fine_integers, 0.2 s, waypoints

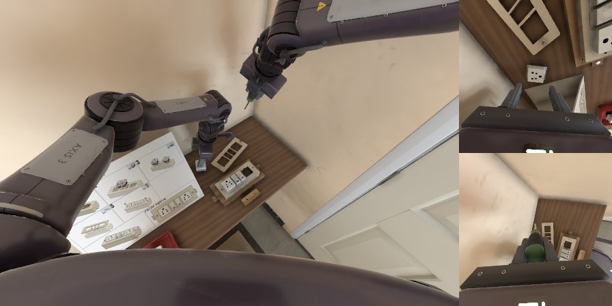R 621 -36 368, 43 14 -89, -47 -80 -36, 29. L 546 156 88, -3 30 -95, -98 -22 -3, 57. Base. Head 4 57. Camera 129 5 774, 54 4 -84, 7 -100 0
62078,-3619,36832,-26952,8181,-5566,2874,54556,15575,8812,-22725,18117,3202,5660,0,0,0,697,9874

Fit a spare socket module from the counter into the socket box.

62056,-3580,36849,-26960,8193,-5492,0,54057,15541,6812,-21821,16830,1823,5660,-5,0,-10,690,9873
